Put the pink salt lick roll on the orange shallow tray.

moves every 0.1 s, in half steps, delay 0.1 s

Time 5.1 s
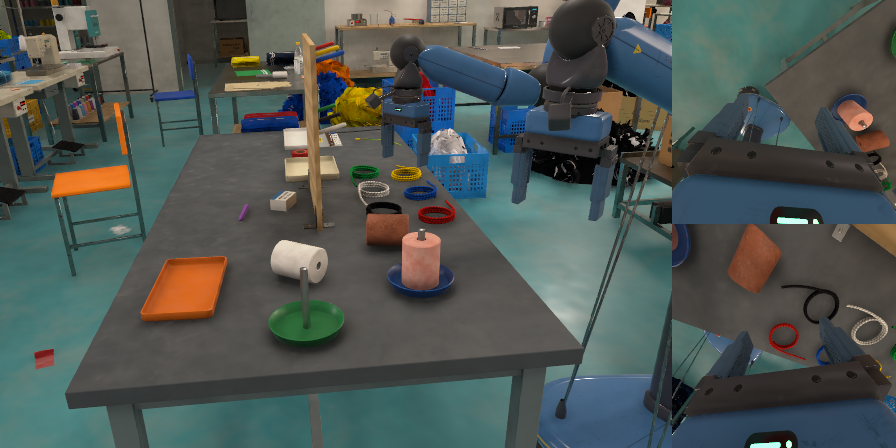C522 R533589561499600499434500575094e611550567 L571570434498600500422499563094e645536458

hold
R502496488499498502500
R504492467499496504500
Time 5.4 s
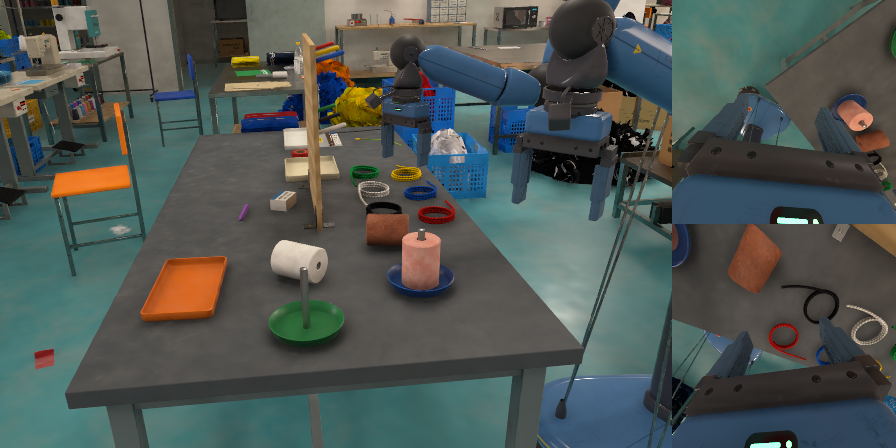C522 R533588560498600499433500574094e611551567 L571570434498600500422499563094e645536458

R507490443495496507500
R509490420492494510500
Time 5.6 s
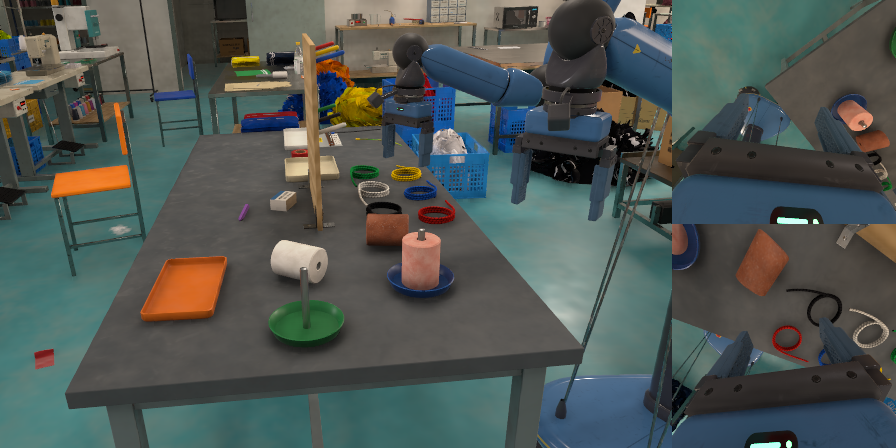C522 R534587554496600497432499573094e613551566 L571570434498600500422499563094e644536458

R510494407491494512500
R508500402489498513500
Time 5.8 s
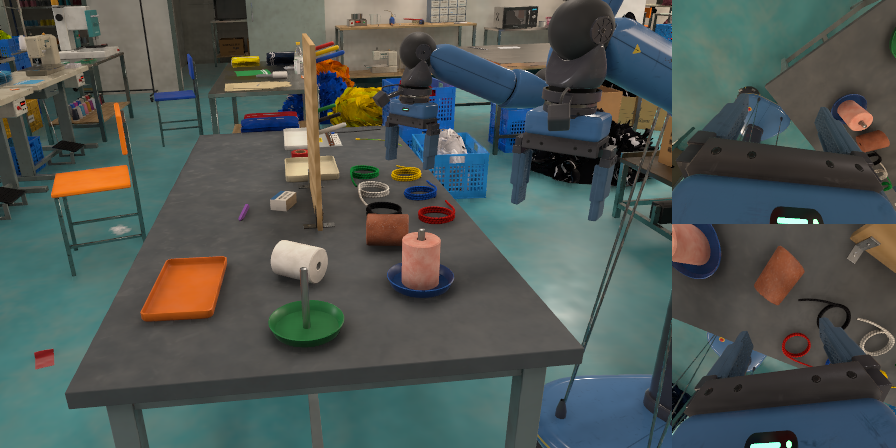C522 R535587543491599494430498572094e615552563 L571570434498600500422499563094e644536458

R508506400486500514500
R510510401485500516500
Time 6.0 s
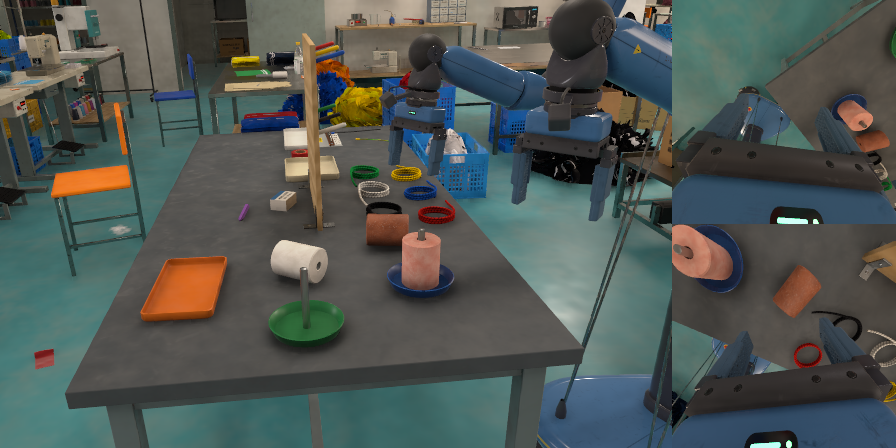C522 R535587532486598489430498572094e617552561 L571570434498600500422499563094e644536458

R510512403483500515500
R510516403484500513500
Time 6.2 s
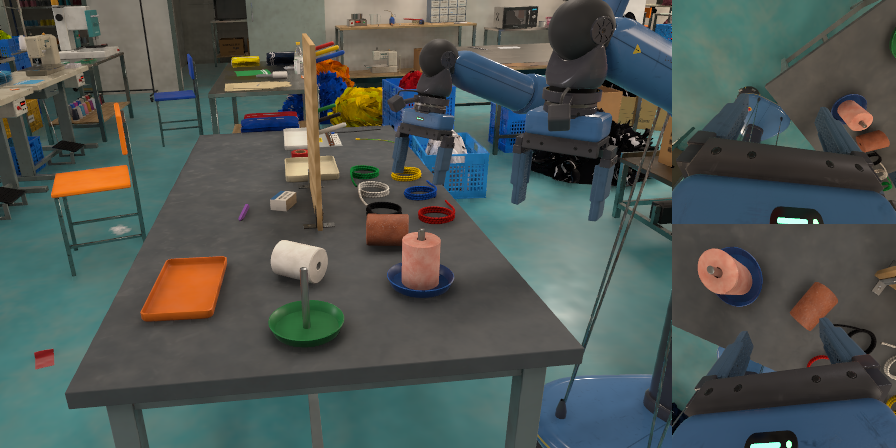C522 R536589521480597484431498572094e620553559 L571570434498600500422499563094e644536458

R510518403485498511500
R509518405486498509500
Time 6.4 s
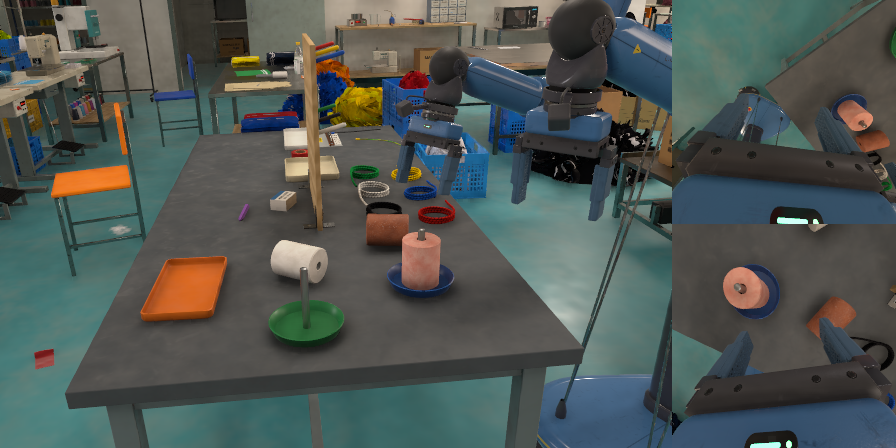C522 R537591510476595479430499572094e621553558 L571570434498600500422499563094e644536458

R509514420488498508500
R507510438492498505500
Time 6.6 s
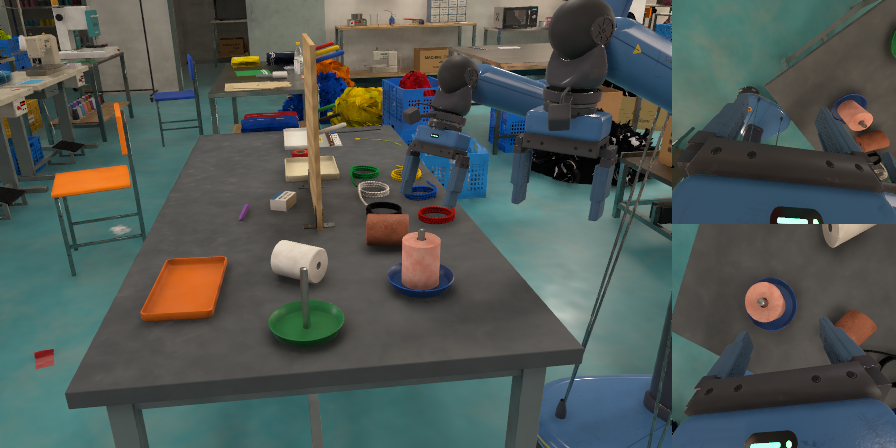C522 R538593501473593475430499571094e622553556 L571570434498600500422499563094e645536458

R504506463495498502500
hold
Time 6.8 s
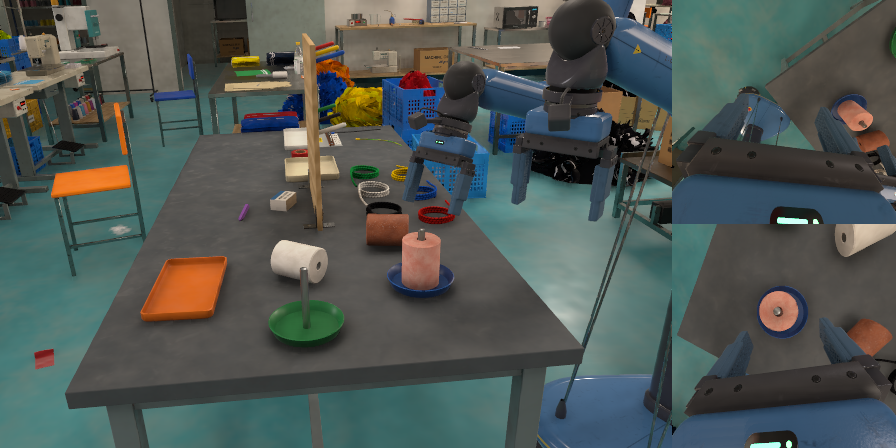C522 R538594496473592473429500571094e621553554 L571570434498600500422499563094e645536458

R501500498
hold
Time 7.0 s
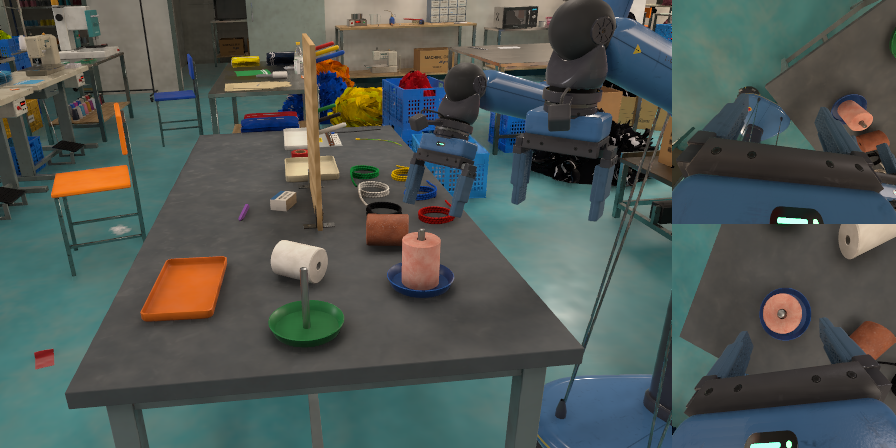C522 R538594496473592472429500571094e621553554 L571570434498600500422499563094e645536458

hold
R499510497
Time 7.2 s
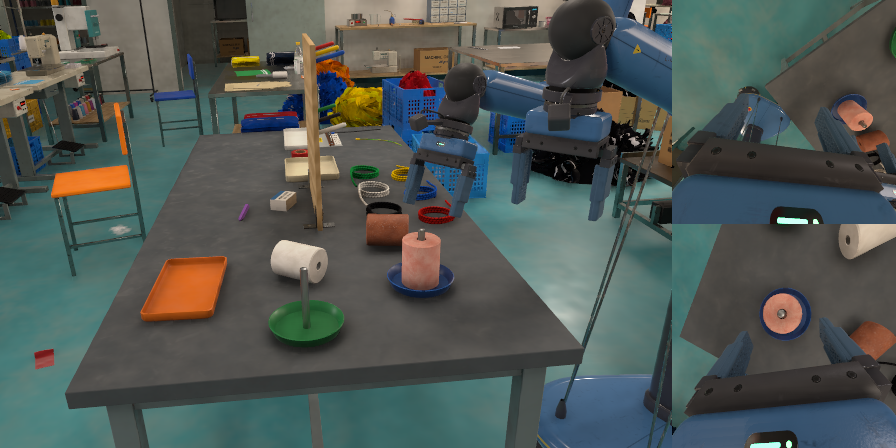C522 R538594496473592472429500571094e621553554 L571570434498600500422499563094e645536458

R496528494
R492542488
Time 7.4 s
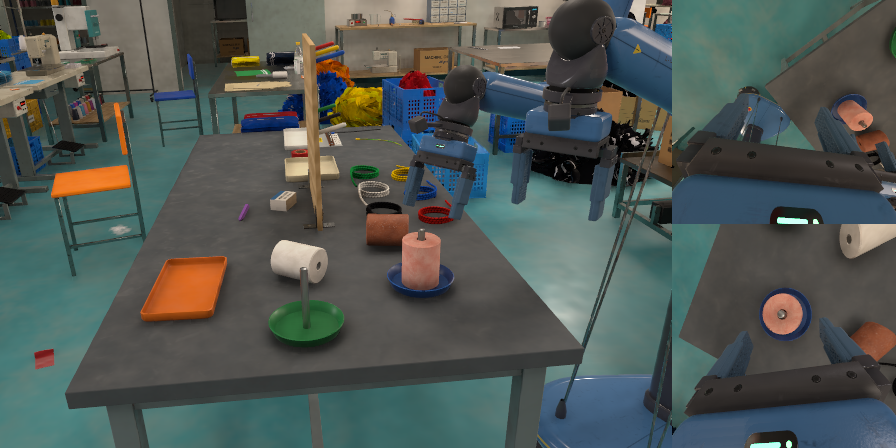C522 R538597495473592472429500571094e621553554 L571570434498600500422499563094e645536458

R489552485499500502500
R486558482
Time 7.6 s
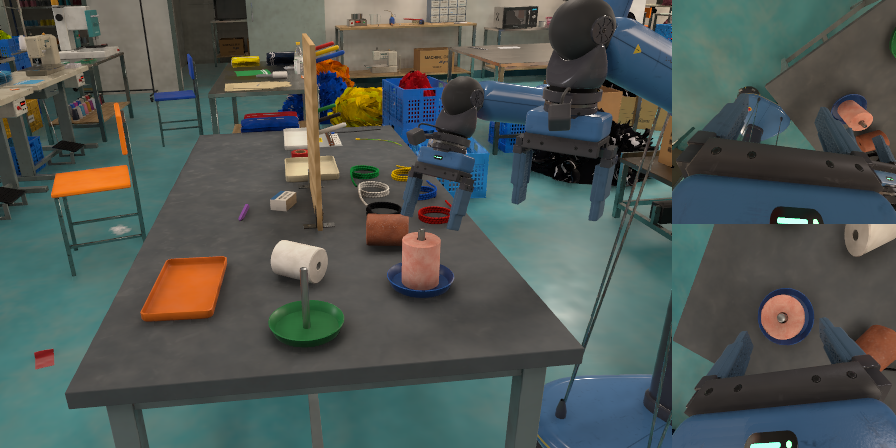C522 R537603494472592472429500571094e620552553 L571570434498600500422499563094e645536458

R484558481
R485552483
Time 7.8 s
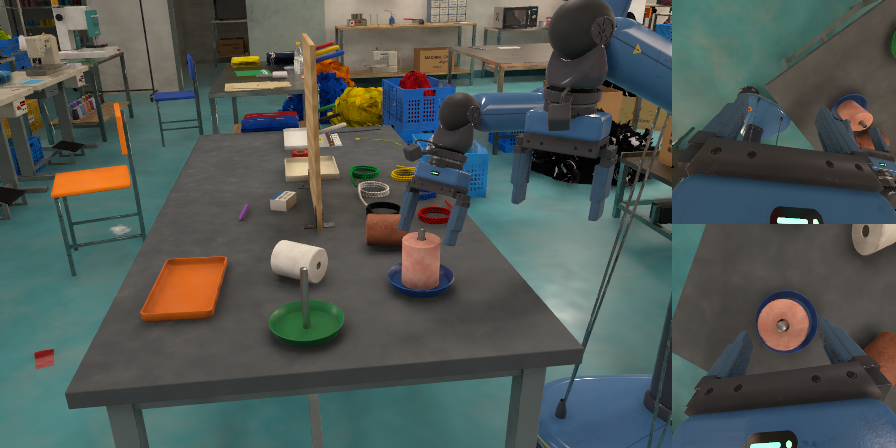C522 R535609492472592472429500571094e618551552 L571570434498600500422499563094e645536458

R488542487
R491534490
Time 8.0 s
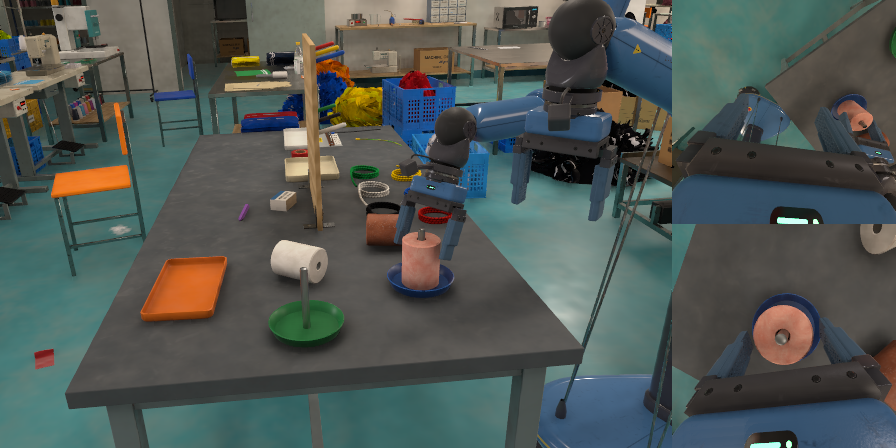C522 R533615490472592472429500571094e616550550 L571570434498600500422499563094e645536458

R492526493
R495516496
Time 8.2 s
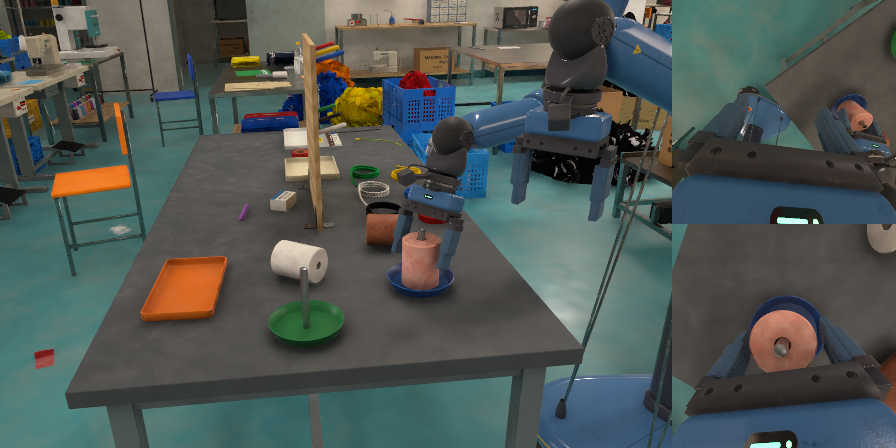C522 R532618489472592472429500571094e614549549 L571570434498600500422499563094e645536458

R499506497
hold
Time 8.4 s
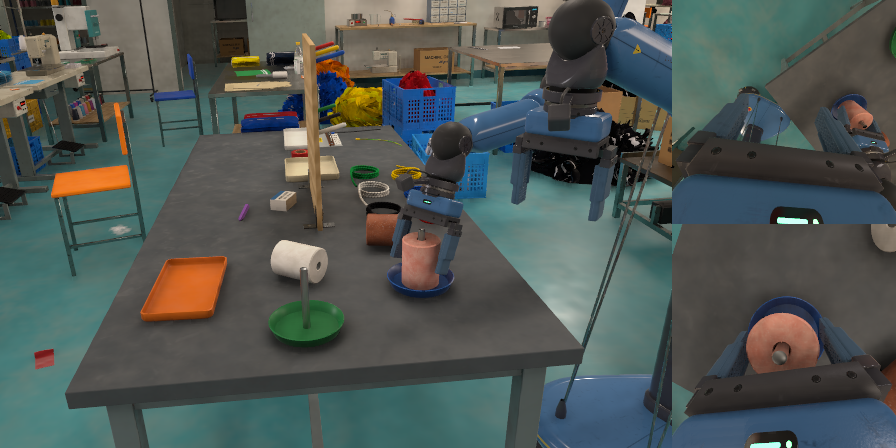C522 R532619489472592472429500571094e614549549 L571570434498600500422499563094e645536458

R502498501500498500460
R500498500500498500460
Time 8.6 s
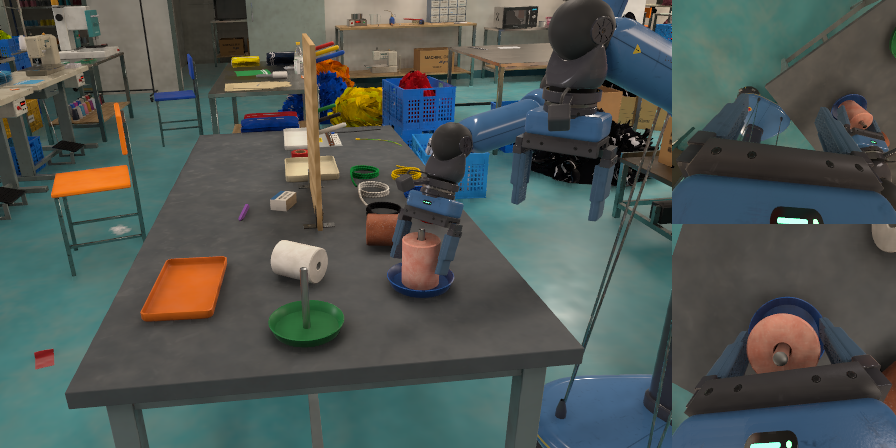C522 R532618489472592472429500570094e614549549 L571570434498600500422499563094e645536458

R500500500500500500460
hold
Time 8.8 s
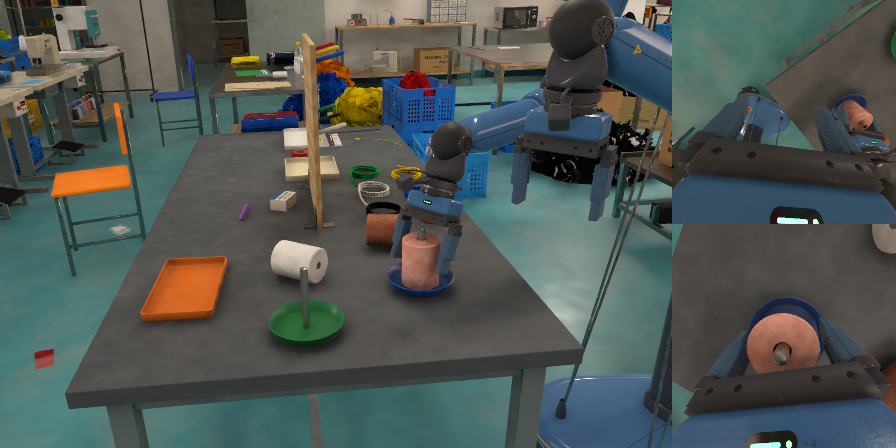C522 R532618489472592472429500570080e614549549 L571570434498600500422499563094e645536458

R502500501500500500460
R502500501500500500490
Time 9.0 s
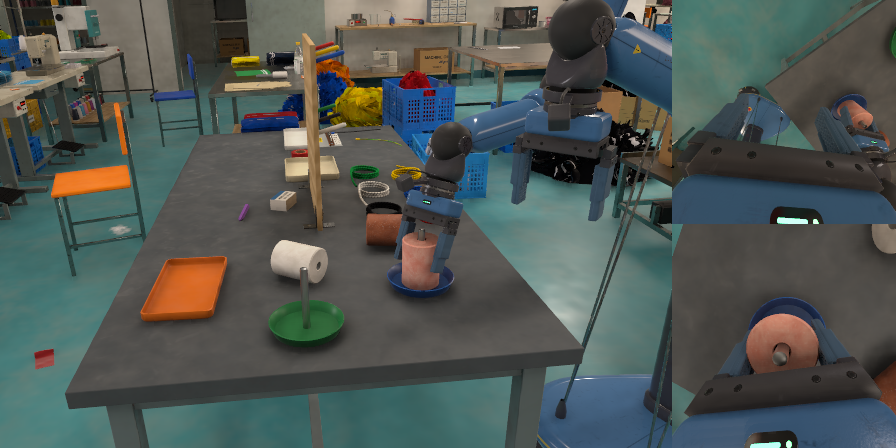C522 R532618489472592472429500570073e614549549 L571570434498600500422499563094e645536458

R502500501500500500490
R502500501500500500490 L502498501
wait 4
R500478500
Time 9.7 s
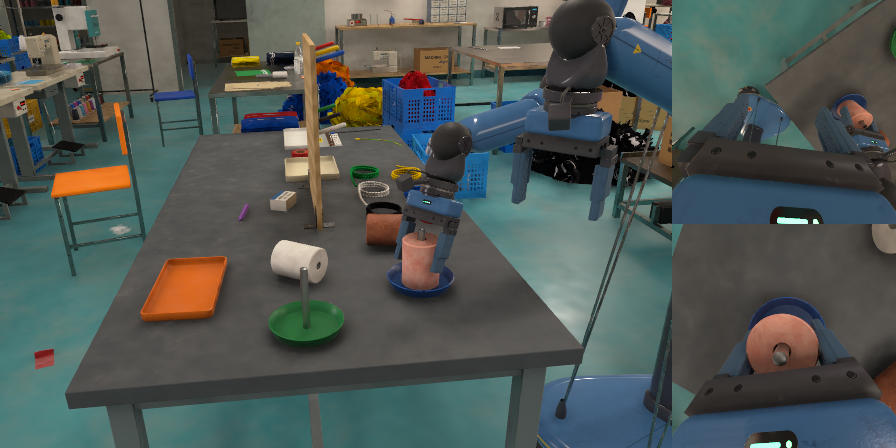C522 R532618489472592472429500570073e614549549 L571570434498600500422499563094e645536458

R500456500
R497432497
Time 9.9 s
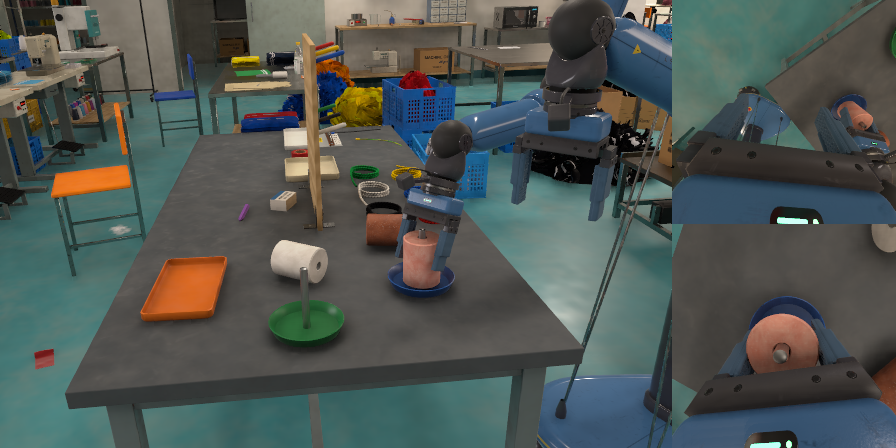C522 R532615489473592472429500570073e615549549 L571570434498600500422499563094e645536458

R500420500
R500416500
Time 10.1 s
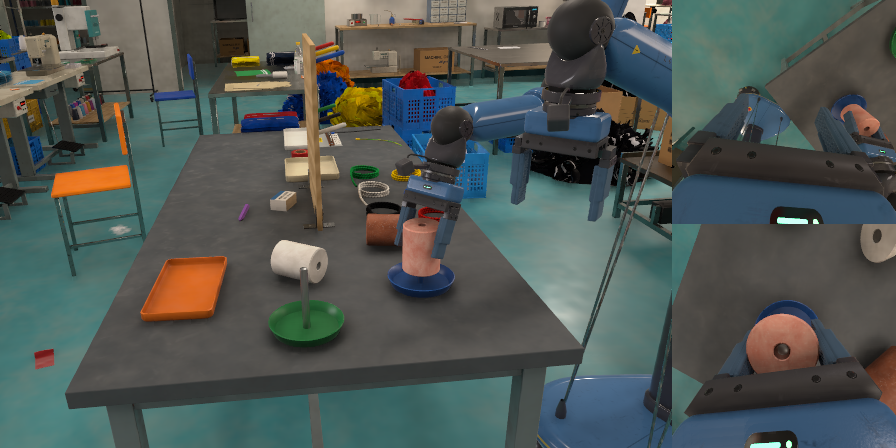C522 R532607489473592472429500570073e615550550 L571570434498600500422499563094e645536458

R498420499
R498422499
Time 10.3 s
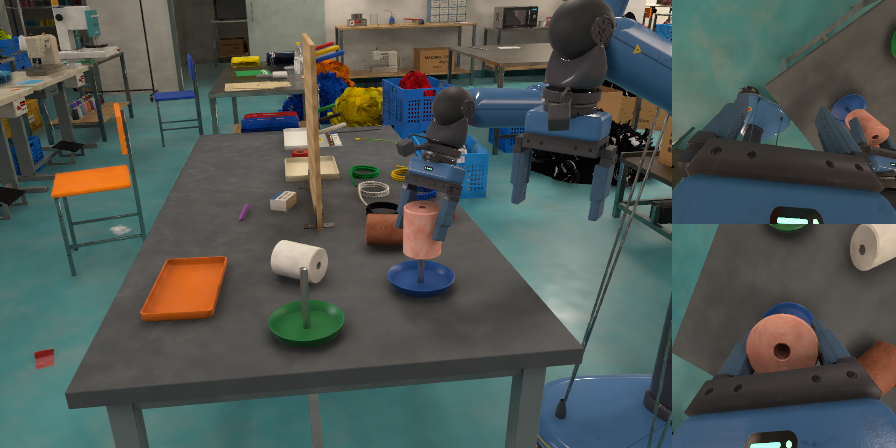C522 R532599489473592472429500570073e615550550 L571570434498600500422499563094e645536458

R498422499
R498426499
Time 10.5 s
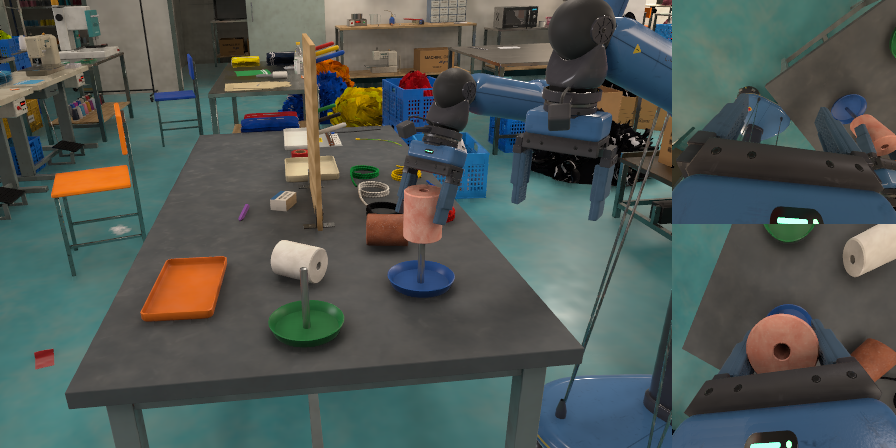C522 R532591489473592472429500570073e615549549 L571570434498600500422499563094e645536458

R499434497
R499456497
